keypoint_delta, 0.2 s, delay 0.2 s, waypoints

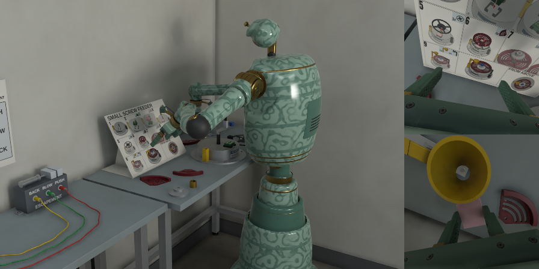R -37 721 2532, -1 100 1, 13 1 -99, 42. L -191 641 2013, -59 74 32, 47 -1 88, 110. Base. Camera 784, 0 29 96, 100 0 0

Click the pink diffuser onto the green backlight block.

R518457408493501487510500511 L501501499497497501499499500 B500501500
